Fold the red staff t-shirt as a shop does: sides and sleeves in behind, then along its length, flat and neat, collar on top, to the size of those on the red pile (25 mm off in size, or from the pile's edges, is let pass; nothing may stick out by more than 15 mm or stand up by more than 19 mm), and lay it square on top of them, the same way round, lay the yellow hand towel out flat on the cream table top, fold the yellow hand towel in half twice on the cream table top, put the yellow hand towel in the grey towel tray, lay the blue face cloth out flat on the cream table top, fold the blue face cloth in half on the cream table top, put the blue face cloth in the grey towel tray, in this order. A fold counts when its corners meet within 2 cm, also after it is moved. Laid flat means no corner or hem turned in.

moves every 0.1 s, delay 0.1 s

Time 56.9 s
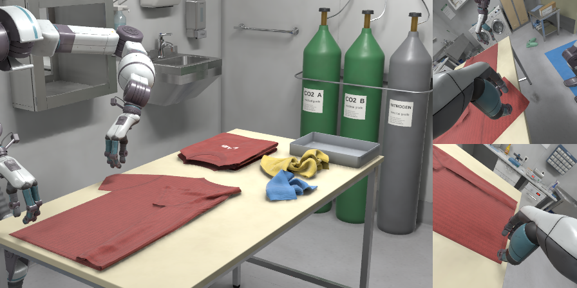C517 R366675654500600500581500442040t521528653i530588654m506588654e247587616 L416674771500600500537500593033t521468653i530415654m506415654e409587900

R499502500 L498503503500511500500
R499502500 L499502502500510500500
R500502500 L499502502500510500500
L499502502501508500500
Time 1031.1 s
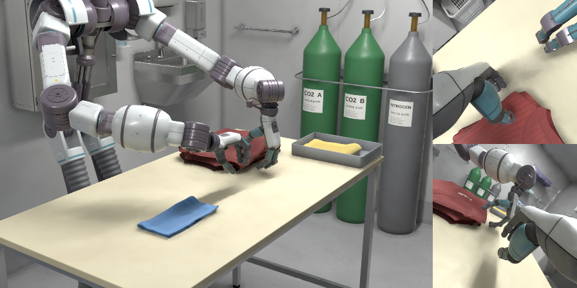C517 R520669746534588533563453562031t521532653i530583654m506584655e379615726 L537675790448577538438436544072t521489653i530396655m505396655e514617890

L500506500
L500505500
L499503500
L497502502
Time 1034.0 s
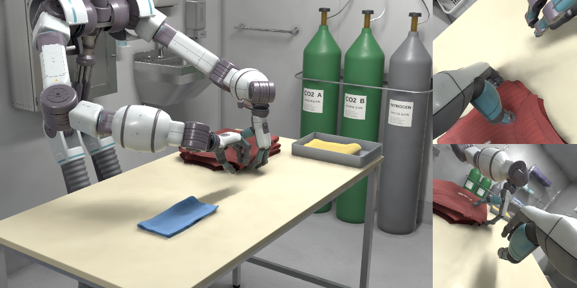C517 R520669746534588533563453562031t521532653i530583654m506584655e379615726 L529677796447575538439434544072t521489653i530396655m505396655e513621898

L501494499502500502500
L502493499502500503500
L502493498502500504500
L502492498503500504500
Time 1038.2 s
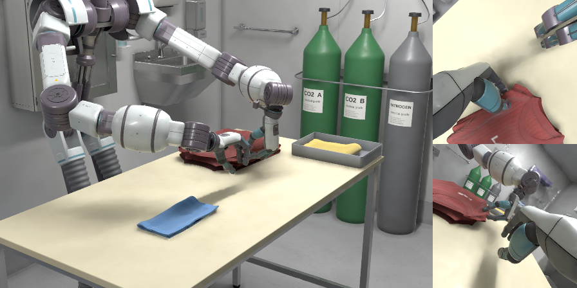C517 R520669746533588533563453562031t521532653i530583654m506584655e379615726 L534672792436562546450421536003t521457655i530431656m505436656e515612884

Lt500495498
Lt501486496i500507497m501506497
Lt501479495i499509496m501507497
Lt502475493i499512495m501508496
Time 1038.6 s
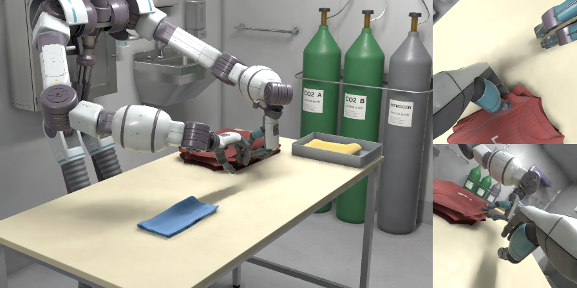C517 R520669746534588533563453562031t521532653i530583654m506584655e379615726 L534672792436562546450421536002t521459655i530435656m505437656e515612884

Lt502476492
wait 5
L500498500
L499496501
L498494501
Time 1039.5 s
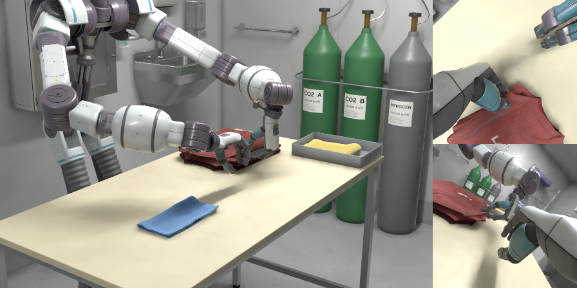C517 R520669746533588533563453562031t521532653i530583654m506584655e379615726 L534672792436562546450421536001t521456655i530433656m505436656e515612884

L498493501
L499492501
L499491501
L498491501
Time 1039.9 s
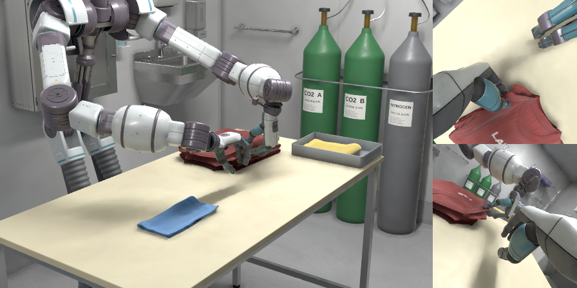C517 R520669746534588533563453562031t521532653i530583654m506584655e379615726 L533669793436562546450422536001t521456655i530433656m505436656e516612885

L498492502
L499493502
L499495501501500501500
L500497500
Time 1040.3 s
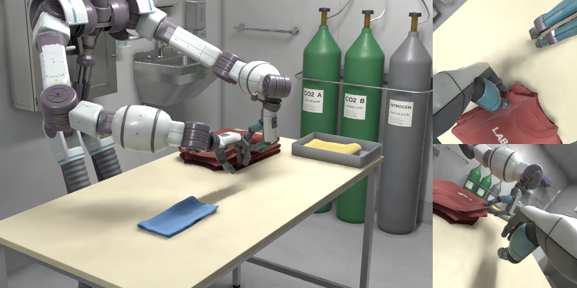C517 R520669746534588533563453562031t521532653i530583654m506584655e379615726 L532666794436562546450421536001t521456655i530433656m505436656e517611887

hold
hold
hold
hold
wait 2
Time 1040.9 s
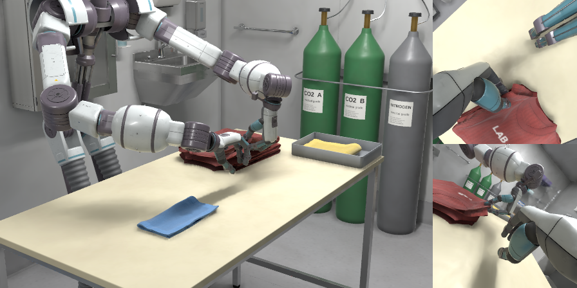C517 R520669746534588533563453562031t521532653i530583654m506584655e379615726 L532665794436561546450421536001t521456655i530433656m505436656e517611886

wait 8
R499499502500499499500
R499499503500499498500
R498498505500499497500
R497496508500498496500
R496495510500497495500
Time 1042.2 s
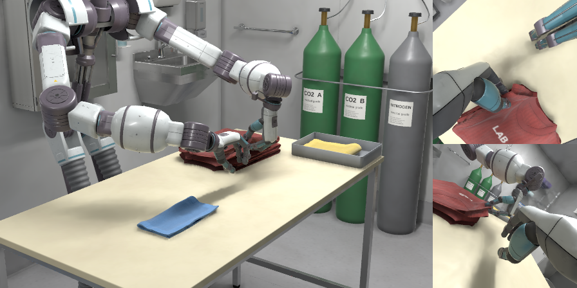C517 R519668747535587533561451563031t521532653i530583654m506584655e378616726 L532665794435561546451421536001t521456655i530433656m505436656e517611886

R495496512500497494500
R495496514501497494500e492506501
R495495514501497493500e492506502
R495496515501496493500e492508504
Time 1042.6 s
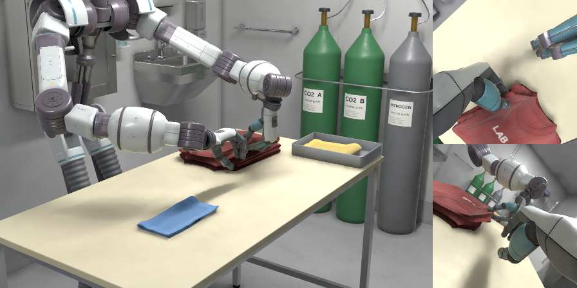C517 R518666753541584535554447565031t521532653i530583654m506584655e375619726 L532665794435561546451421536001t521456655i530433656m505436656e517611886

R495497515501496493500
R495499515500497493500
R495499514500497494500
R495499515501497494500
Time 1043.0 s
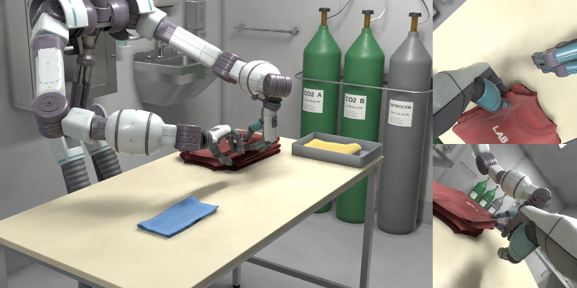C517 R516664759548579538545441567031t521532653i530583654m506584655e371623728 L532665794435561546451421536001t521456655i530433656m505436656e517611886

R495501517501497494500
R494504519501497494500
R494503520501496493500
R493504521501496493500e494512508
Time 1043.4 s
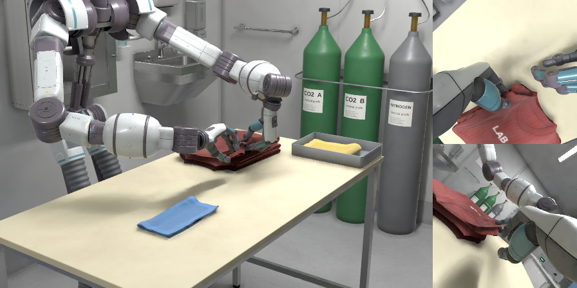C517 R514664766553574540536437568031t521532653i530583654m506584655e368628731 L532665794435561546451421536001t521456655i530433656m505436656e517611886

R494504522501497493500e494512508
R494504521501497494500e494513509
R494504520501497494500e495513510
R495504517501497494500e496510509
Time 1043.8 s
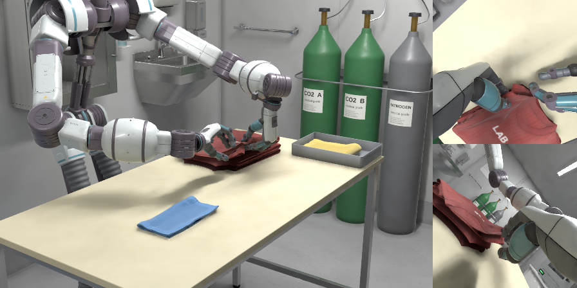C517 R511666776559568544526433569031t521532653i530583654m506584655e366633735 L532665794436561546450421536001t521456655i530433656m505436656e517611886

R496503515501498496500
R497503511501498497500
R498502507
R499501503
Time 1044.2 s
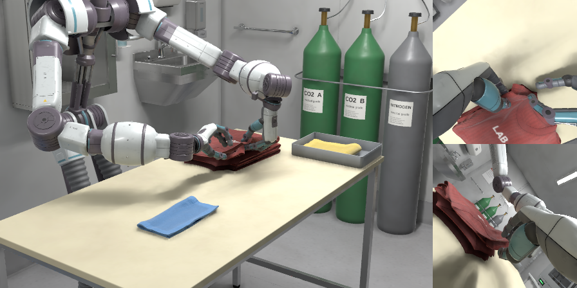C517 R509667783562563547518430569031t521532653i530583654m506584655e364637739 L532665794436561546450421536001t521456655i530433656m505436656e517611886

hold
hold
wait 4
R502501503
R504501505
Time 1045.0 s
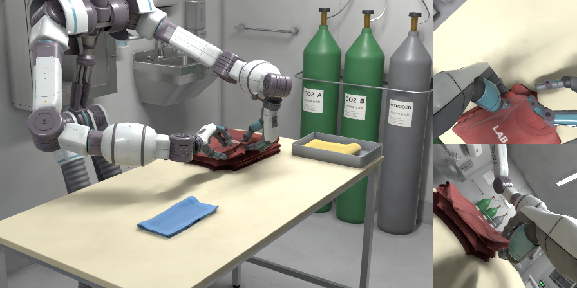C517 R509667783562563547518430569031t521532653i530583654m506584655e364637739 L532665794436561546450421536001t521456655i530433656m505436656e517611886

R505502507
R506502508
R505502508
R505501506
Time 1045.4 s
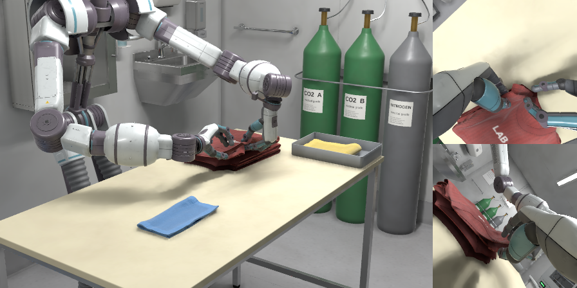C517 R511668786562563547518430569031t521532653i530583654m506584655e366638740 L532665794436561546450421536001t521456655i530433656m505436656e517611886

R504501505500500499500
R503500505
R503500506
R505499506
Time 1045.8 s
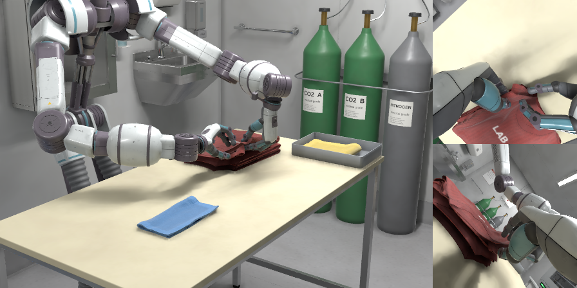C517 R513668789562562547518430569031t521532653i530583654m506584655e368640742 L532665794436561546450421536001t521456655i530433656m505436656e517611886

R505500507
R505500508e505499499
R505500509
R505500508
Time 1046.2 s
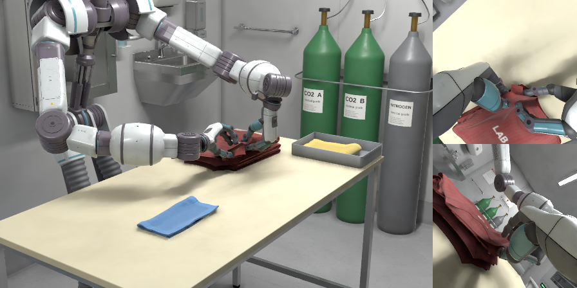C517 R515668792562562547518430569031t521532653i530583654m506584655e370640742 L532665794436561546450421536001t521456655i530433656m505436656e517611886

R505499506
R503499504
R501500503
Rm500500499 Lt501479494i499513495
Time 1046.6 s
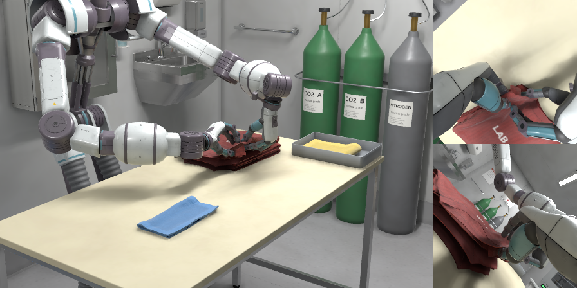C517 R517668795562563547518430569031t521532653i530583654m506584655e372640743 L532665794436561546450421536001t521456655i530433656m505436656e517611886

R500500500 Lt501482495i499511496m501507496
hold
Lt501481494
Li500512496m502508496
hold
Lt502480494i499512495
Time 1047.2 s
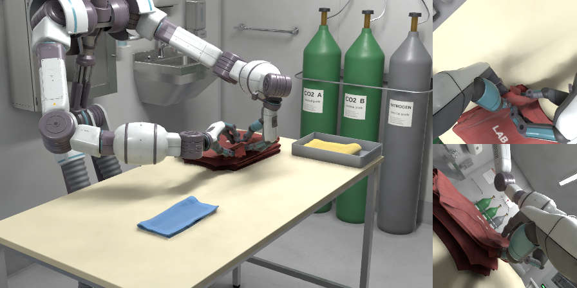C517 R517668795562562547518430569031t521532653i530583654m506584654e372640743 L532665794436561546451421536001t521456655i530433656m506436656e517611886

R498499499 Li499512495m500509496
R497498498
R496497497 Li499513495
R495496498 Lt501479493
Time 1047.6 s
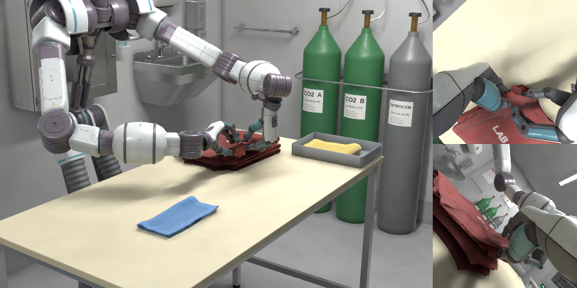C517 R516667794562563547518430569031t521532653i530583654m506584654e371640742 L532665794435561546451421536001t522456655i530433656m505435657e517611886

R496497498
R497497499 Li500514495
R499496500500500501500 Lt502478493
R500495501
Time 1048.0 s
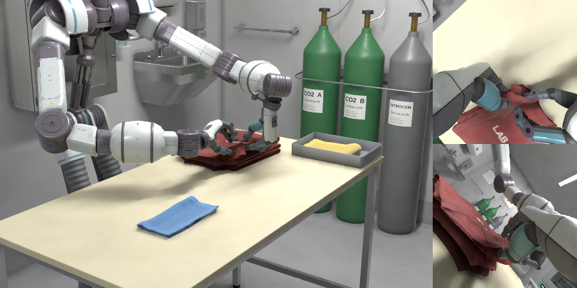C517 R514665794562563547518430569031t521532653i530583654m506584654e369639741 L532665794435561546451421536001t521456655i530433656m505435657e517611886

R500493502 Lm502510495
R499493502 Lt502477492
R500493501
R500495501 Li498515494
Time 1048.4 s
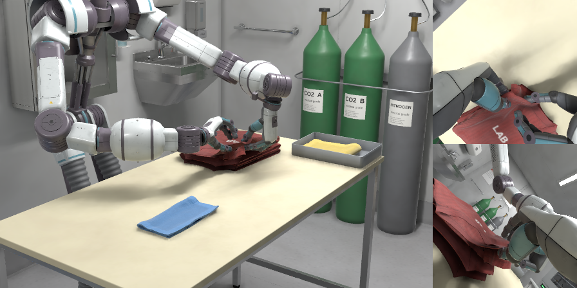C517 R514663794562563547518430569031t521532653i530583654m506584654e369638740 L532665794435561546451421536001t522456655i531433656m506435657e517611886

hold
hold
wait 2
R501501501
R503501502
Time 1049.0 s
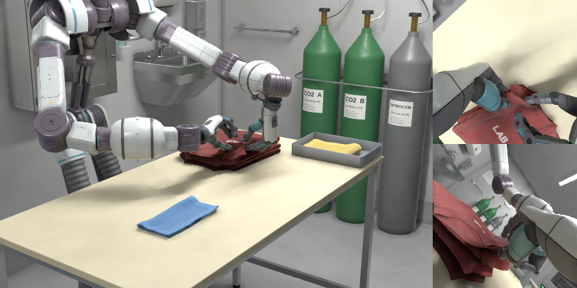C517 R514662795562563547518430569031t521532653i530583654m506584654e369638740 L532665794436561546450421536001t521456655i529433656m506435657e517611886

R504501503
R504501503e504498499
R504502503
R503501503
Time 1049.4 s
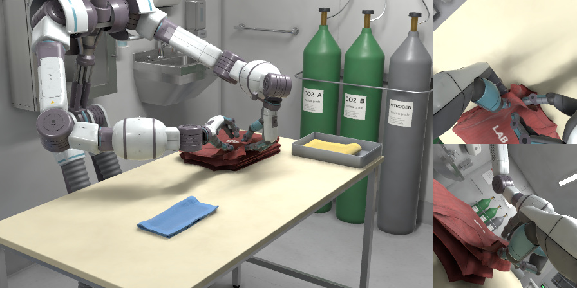C517 R516663796562563547518430569031t521532653i530583654m506584654e370638741 L532665794436561546450421536001t521456655i529433656m506435657e517611886

hold
R501500501
hold
R500500500
